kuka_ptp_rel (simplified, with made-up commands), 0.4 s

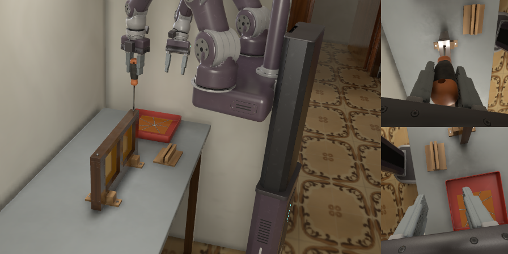R joints 27 40 17 101 30 41 25, 387 -272 313, -8 42 -91, 98 19 0, 57. L joints -30 31 25 83 0 41 114, 442 -33 372, 0 0 -100, -100 10 0, 33. Torso joints 937. Base. Camera -326 1354 928, 32 -84 -44, -92 -39 8

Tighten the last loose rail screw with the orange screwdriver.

R: PTP_REL {A1 -0.04, A2 0.10, A3 -0.06, A4 -0.13, A5 -0.06, A6 0.08, A7 0.12}
L: PTP_REL {A1 -0.03, A2 0.60, A3 -0.12, A4 -0.62, A5 0.05, A6 0.61, A7 -43.43}
L: GRIP(0.0)
